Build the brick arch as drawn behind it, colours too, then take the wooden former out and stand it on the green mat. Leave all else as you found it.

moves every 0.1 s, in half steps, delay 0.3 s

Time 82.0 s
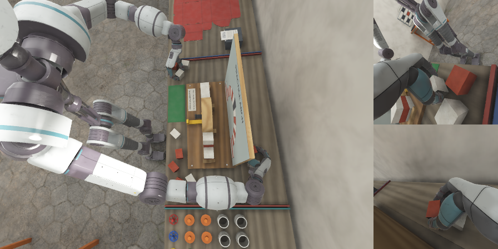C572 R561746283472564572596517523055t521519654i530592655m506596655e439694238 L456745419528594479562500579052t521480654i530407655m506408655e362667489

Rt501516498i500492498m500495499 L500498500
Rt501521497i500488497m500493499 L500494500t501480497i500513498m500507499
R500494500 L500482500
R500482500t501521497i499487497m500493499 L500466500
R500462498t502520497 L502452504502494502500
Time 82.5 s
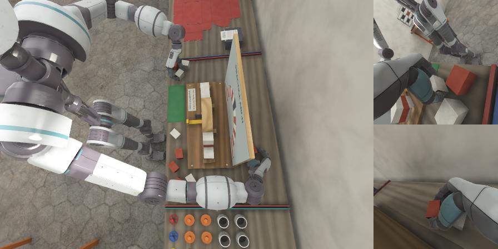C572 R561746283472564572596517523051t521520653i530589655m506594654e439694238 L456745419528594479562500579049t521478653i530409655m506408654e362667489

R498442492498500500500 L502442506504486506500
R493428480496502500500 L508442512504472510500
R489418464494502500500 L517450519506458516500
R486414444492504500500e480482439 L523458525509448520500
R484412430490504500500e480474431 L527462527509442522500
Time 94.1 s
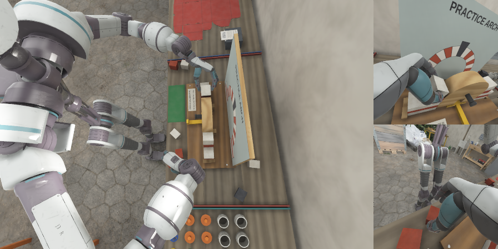C572 R450734263482597483433501574075t521510653i530605655m505606655e426626178 L501714371502568426400500497049t522478653i530409655m505409655e378688474

R500540498t500504500i500496500m500495500 L500510494
R500530500t500504500i500496500m500495500 L500506494
Rt500504500i500495500m500495500
R500504500t500504500i500495500m500495500
Rt500504500i500494500m500495500
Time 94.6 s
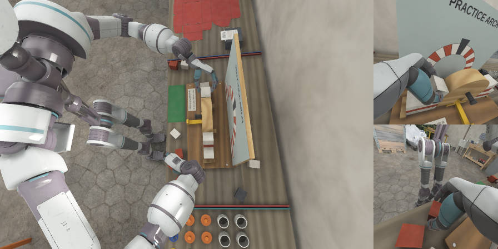C572 R450743263481597483433500574063t521516653i530600655m505598655e428630179 L501717369501568427400500498049t522478653i530409655m505409655e378689473

Rt500504500i500494500m500495500
Rt500504500i500493500m501500500
Rt500500499i500498500m500499500
Rt500508499i500495499m500497499
Rt501515498i500491498m500494499
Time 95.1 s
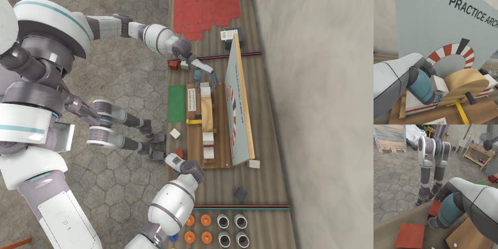C572 R450744263482597483433501574051t521520654i530592655m506592655e428631180 L500717369501568426400500498048t522478653i530409655m505409655e378690472

Rt502521497i500488497m500493498
R500496500 L500502498t501490499i500506499m500504499
R500492500t501520496i500487497m500492498e502490500 L500502498502500500500t499500500i500501500m500501500
R500480502500504502500 Lt500501500i500499500m500499500
R500466504498510504500 L500500500502500500500
R498456508494522508500 Lt501500500i500499500m500499500
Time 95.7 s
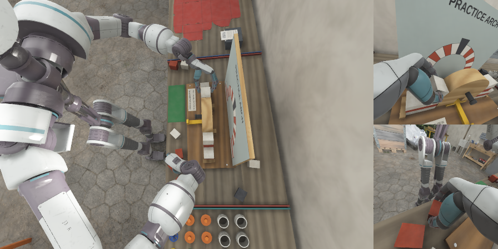C572 R450744263482597483433501574049t522522653i530590655m506591654e428631180 L501717369501568426400500498049t522479653i530409655m505409655e378690472

R494450514490536514500 L500500500t500501500i500499500m500499500
R495450516491548520500e482484485 L500498500t500504500i500494500m500494500
R497454518491556524500e477486483 L500494502498500500500t500508500i500491500m500491500
R499458520493562526500e469490481 L498482510t500509500i500490500m500490500
R501458520497562528500e461492477 L499466518t500506500i500493500
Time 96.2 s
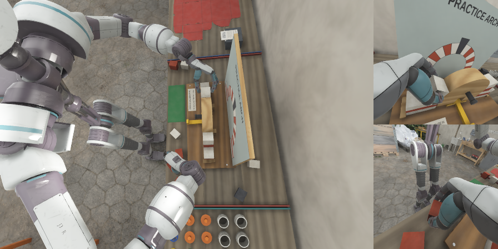C572 R449735264474595482445500583048t521522653i530590654m506591654e426628178 L501717369501569427400500498053t522481653i530407655m505407655e378690472

R511452522501562524500e455488473 L497450524t500502500
R523448523504564516500e447488470 L493444526502502500500
R543438527506566508500e441482468 L484440514508510500500
R559430528506566500500e439478470 L468446491516520500500
R569424532506566496500e443476474 L449458462524532499500
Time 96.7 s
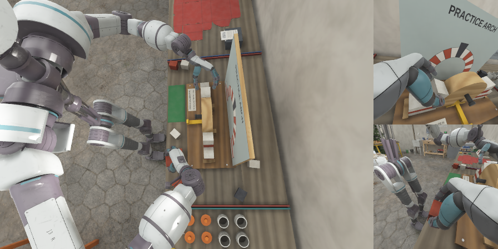C572 R448724270448585498494499600049t521522653i530590654m506591654e418624173 L500711372501568427400500498074t521490653i530395655m505396655e378686475

R569422534506568492500e445474476 L430472434534542497500
R567424536506568494500 L417480417538550495500
R565428536506566496500 L413484411540552491500
R567440534510562502500 L415490411538550487500
R565460530516560509500 L419504410534546485500
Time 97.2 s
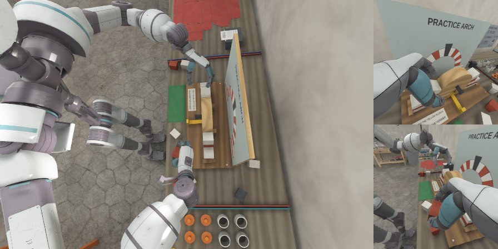C572 R463706280456584530549495587049t521522653i530590654m506591654e405619166 L490699368489579440402500518074t521490653i530395655m505395655e385676481

R565486524525554519500 L425518408527544483500
R567506518533550525500 L433526406523542481500
R560520512535542523500e522526509 L443530414519536483500
R546520511531534517500t503520497 L458524431514526486500
R536514509524526511500 L466518449508520488500
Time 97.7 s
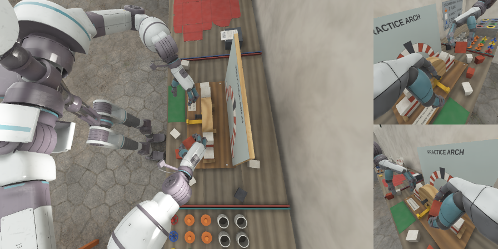C572 R480694289474577558587493549049t521522653i530590654m506591654e402615164 L469699347482595474417499556074t521490653i530395655m505395655e403681472

R528512509522524509500 L467516455506520490500
R526512507520522507500 L469518457506518490500
R522516507518518503500 L477518457506516490500
R522516505518516501500 L485518456506516490500
R520516505516514503500 L487516456506516492500
